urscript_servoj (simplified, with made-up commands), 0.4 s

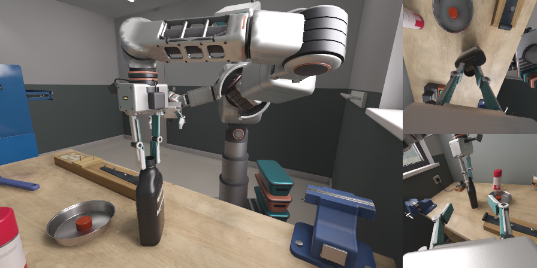R joints 74 6 -86 110 -133 29 15, 341 292 246, -6 96 -26, 100 6 0, 98. L joints 43 110 -36 119 -109 110 127, 326 573 217, 0 0 -100, -55 -84 0, 32. Torso joints 336. Camera 179 1028 395, 3 -97 -24, -100 -4 1
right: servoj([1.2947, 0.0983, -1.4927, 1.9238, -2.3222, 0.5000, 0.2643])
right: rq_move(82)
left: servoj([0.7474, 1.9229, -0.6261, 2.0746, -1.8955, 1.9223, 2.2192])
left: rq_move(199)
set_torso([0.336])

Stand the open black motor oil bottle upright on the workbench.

right: servoj([1.2942, 0.0975, -1.4930, 1.9227, -2.3223, 0.4997, 0.2642])
left: servoj([0.7473, 1.9205, -0.6346, 2.0755, -1.8956, 1.9138, 2.2237])
left: rq_move(255)
